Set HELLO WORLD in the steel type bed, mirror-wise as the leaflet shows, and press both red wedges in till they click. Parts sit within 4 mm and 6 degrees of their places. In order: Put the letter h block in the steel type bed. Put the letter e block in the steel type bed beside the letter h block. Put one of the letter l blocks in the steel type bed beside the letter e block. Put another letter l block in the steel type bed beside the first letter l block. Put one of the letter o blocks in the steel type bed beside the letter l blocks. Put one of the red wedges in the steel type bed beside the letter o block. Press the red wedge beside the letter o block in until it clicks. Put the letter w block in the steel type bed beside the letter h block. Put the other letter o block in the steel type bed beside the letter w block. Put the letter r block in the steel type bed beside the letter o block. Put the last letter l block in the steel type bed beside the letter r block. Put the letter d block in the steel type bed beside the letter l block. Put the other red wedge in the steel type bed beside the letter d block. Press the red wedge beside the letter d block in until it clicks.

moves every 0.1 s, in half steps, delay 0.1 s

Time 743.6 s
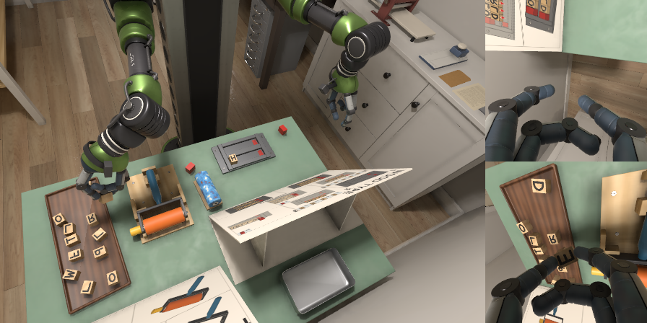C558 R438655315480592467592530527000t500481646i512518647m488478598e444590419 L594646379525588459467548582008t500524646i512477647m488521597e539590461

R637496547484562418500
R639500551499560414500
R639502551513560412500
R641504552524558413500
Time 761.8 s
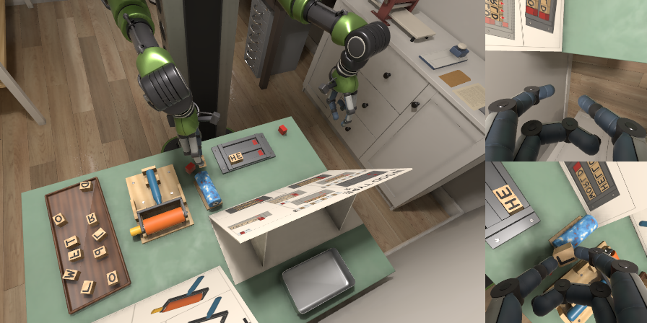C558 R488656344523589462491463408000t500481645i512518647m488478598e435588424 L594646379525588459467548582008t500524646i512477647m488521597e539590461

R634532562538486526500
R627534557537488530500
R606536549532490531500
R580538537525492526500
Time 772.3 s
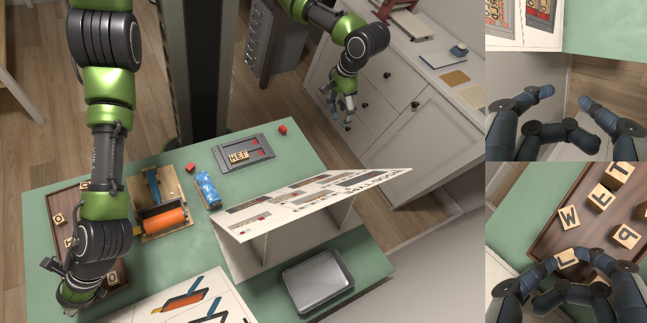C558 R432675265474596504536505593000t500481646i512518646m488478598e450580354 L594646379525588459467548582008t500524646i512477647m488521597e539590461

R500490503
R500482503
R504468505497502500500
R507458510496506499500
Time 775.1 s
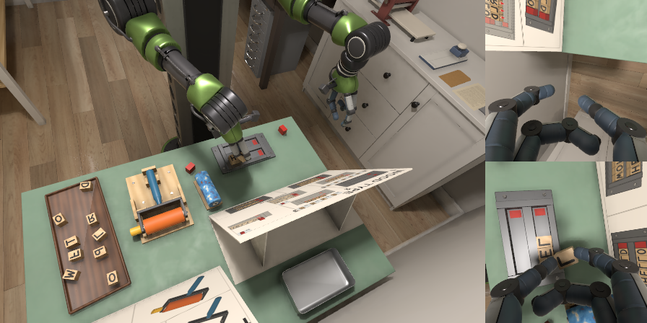C558 R518661352536593491533478408000t500481645i512518646m488478598e445592404 L594646379525588459467548582008t500524646i512477647m488521597e539590461

R545542551535536516500
R520542530523522509500
R505534514
R498524503
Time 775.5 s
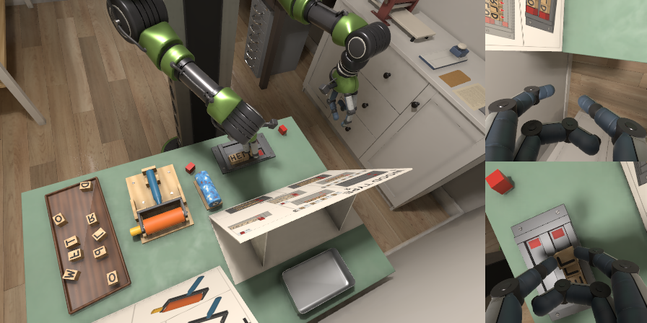C558 R527669363526596506510504401000t500481645i512518646m488478598e452592397 L594646379525588459467548582008t500524646i512477647m488521597e539590461

hold
R497506500
hold
hold
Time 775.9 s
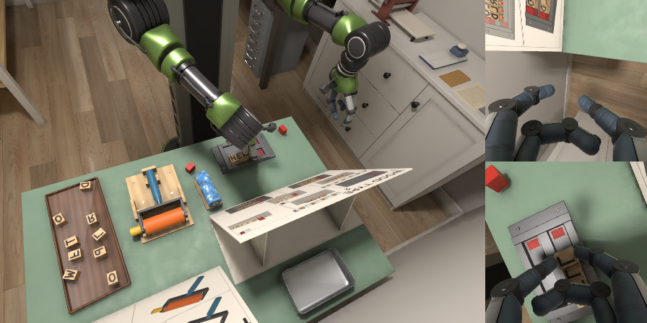C558 R527672363526596507509505401000t500481645i512518646m488478598e453592396 L594646379525588459467548582008t500524646i512477647m488521597e539590461

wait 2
R499500502502502501500
R499502502503504502500
R500506500
R500508500
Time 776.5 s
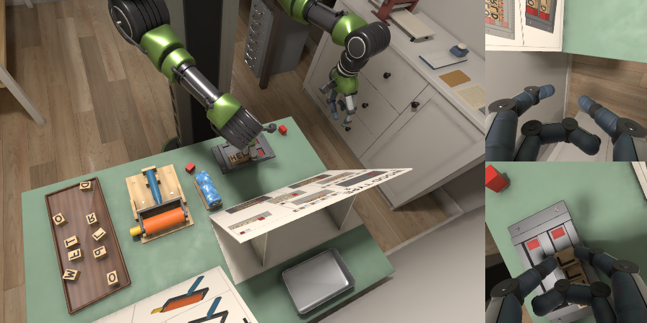C558 R527672363525596508508506401000t500481645i512518646m488478598e453592396 L594646379525588459467548582008t500524646i512477647m488521597e539590461

R497510500
R494510501
R494508501
R496506499500502500500
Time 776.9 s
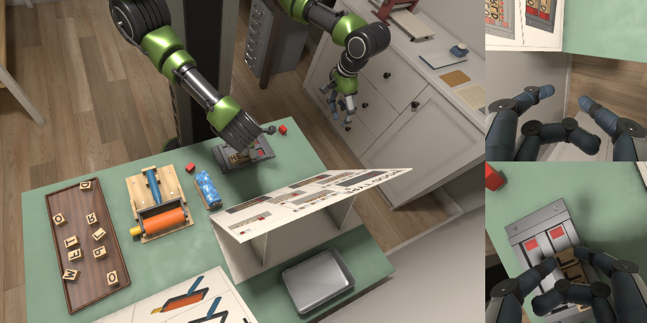C558 R526674363525597509507507401000t500481646i512518646m488478598e454592396 L594646379525588459467548582008t500524646i512477647m488521597e539590461

hold
hold
hold
R499500502
hold
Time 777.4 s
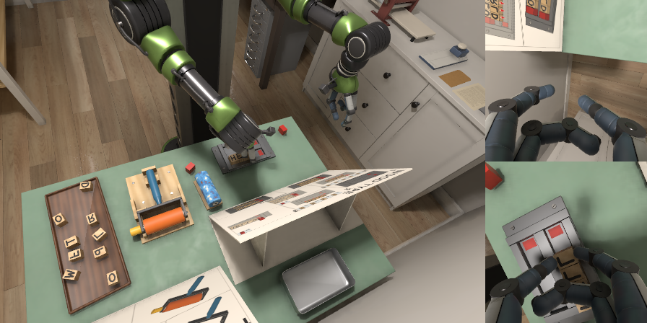C558 R526674363525597509506507400000t500480646i512518646m488478598e454592395 L594646379525588459467548582008t500524646i512477647m488521597e539590461

R497502500
hold
hold
hold
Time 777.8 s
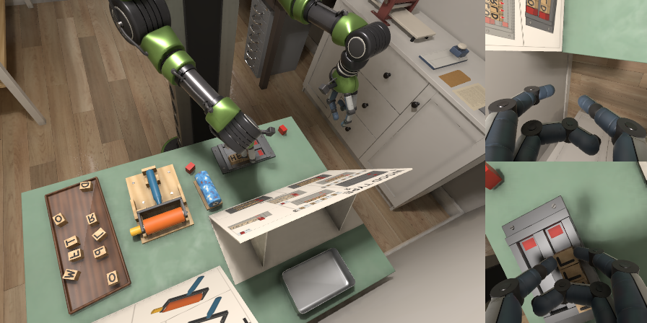C558 R526674363525596509506507400000t500480645i512518646m488478598e454592395 L594646379525588459467548582008t500524646i512477647m488521597e539590461

Rt500492500i500508500
Rt500488500
Rt500488499i500508499
Rt500497500i500504500
Rt500504500i500500501
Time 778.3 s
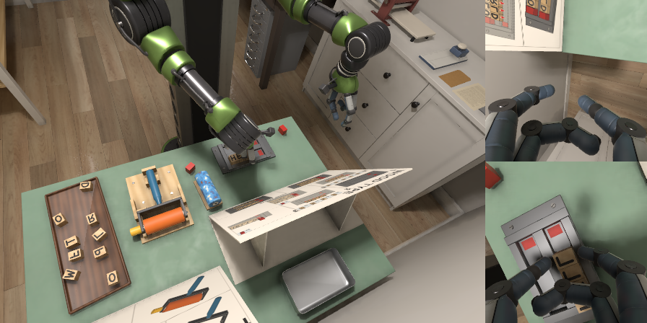C558 R526675363525597508506507400012t500472646i512523646m488478598e454592395 L594646379525588459467548582008t500524646i512477647m488521597e539590461

Rt500506501i500498501
Rt500505500
Ri500498500
hold
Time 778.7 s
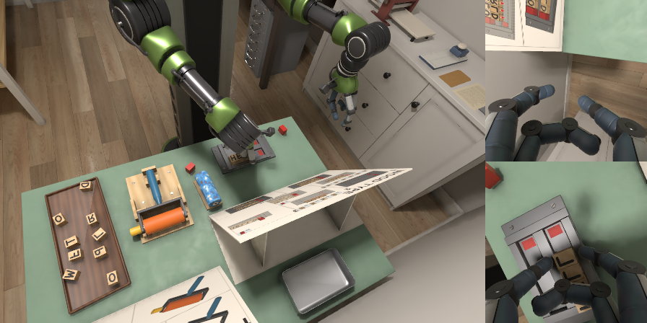C558 R526675363525597508506507400009t500475646i512524646m488478598e454592395 L594646379525588459467548582008t500524646i512477647m488521597e539590461

hold
R499492502
R497482500
R490468500502504501500
R479456495502512504500
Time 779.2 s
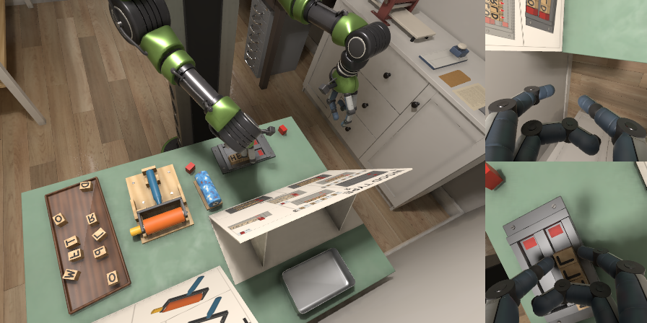C558 R526674363525597508506507400008t500476645i512523646m488478598e454592396 L594646379525588459467548582008t500524646i512477647m488521597e539590461

R456446485501528508500
R430442473502544514500
R401442462501564518500
R380448451501578523500
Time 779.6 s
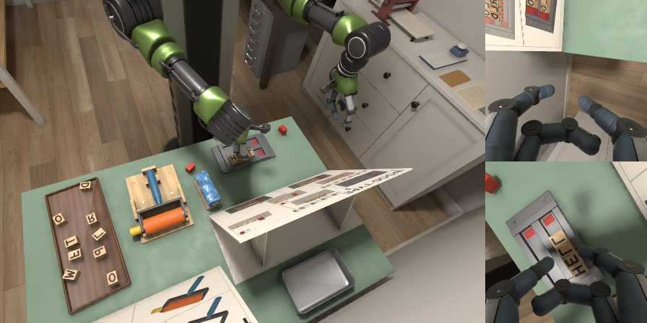C558 R518664359521598506489508401008t500476645i512523646m488478598e449592400 L594646379525588459467548582008t500524646i512477647m488521597e539590461

R365456447499588524500
R359462442498592523500
R357472441493596522500
R356480438490598520500
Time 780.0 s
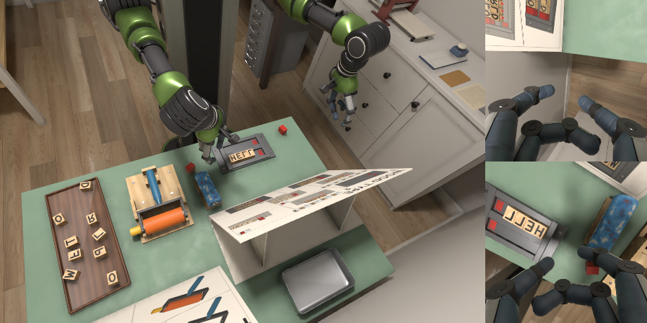C558 R496657350509600498442504419008t500476645i512523646m488478598e442591411 L594646379525588459467548582008t500524646i512477647m488521597e539590461

R356490438486598519500
R356494438484598518500
R355498437481598516500
R355500437478598513500
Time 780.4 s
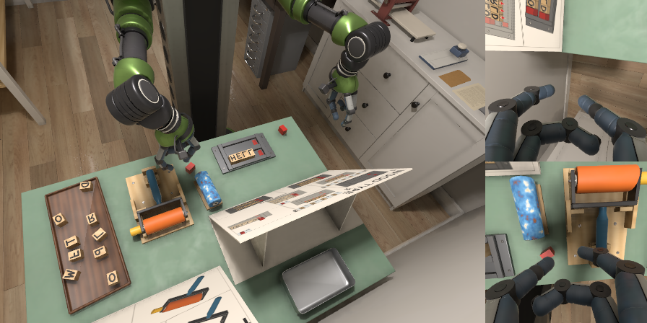C558 R475655340497600491410494457008t500476645i512523646m488478598e444590421 L594646379525588459467548582008t500524646i512477647m488521597e539590461

R354504434474598511500
R354506434471598509500
R353512433468596509500
R354518432465594507500
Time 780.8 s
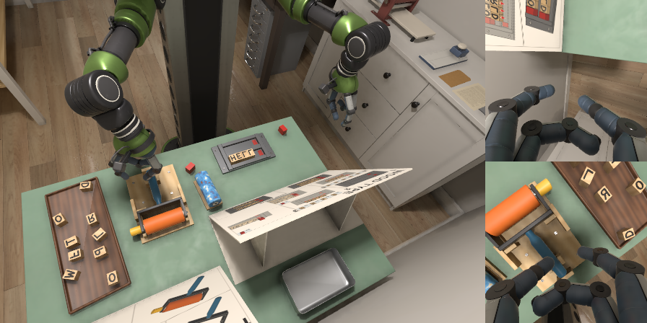C558 R448656327483597483403486520008t500476645i512523646m488478598e450589425 L594646379525588459467548582008t500524646i512477647m488521597e539590461

R356526433462592504500
R357536434460590503500
R363542436460586500500
R371546439461578499500
